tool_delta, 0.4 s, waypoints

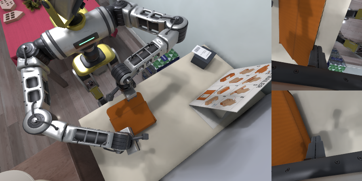R -38 719 41, 25 97 7, 40 -3 -92, 0. L -71 598 244, 0 100 0, -53 0 85, 0. Base. Camera 800, -5 91 42, 100 5 0

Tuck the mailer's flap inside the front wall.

R543476541507495487505 L499500501500500498505
